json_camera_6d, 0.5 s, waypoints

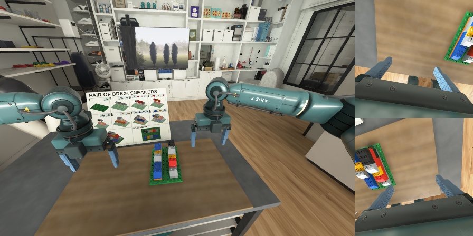R 119 94 459, 0 87 50, 99 -6 11, 110. L -255 145 370, 0 86 50, 99 -6 11, 110. Base. Camera 462, 0 -86 -50
{"right": {"position": [0.119, 0.094, 0.459], "rotation": [-0.124, -0.495, 0.860, 0.992, -0.059, 0.109], "gripper": 0.110}, "left": {"position": [-0.255, 0.145, 0.370], "rotation": [-0.127, -0.500, 0.856, 0.992, -0.061, 0.111], "gripper": 0.110}, "base": [0.000, 0.000, 0.000]}

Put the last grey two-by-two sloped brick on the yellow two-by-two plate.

{"done": true}
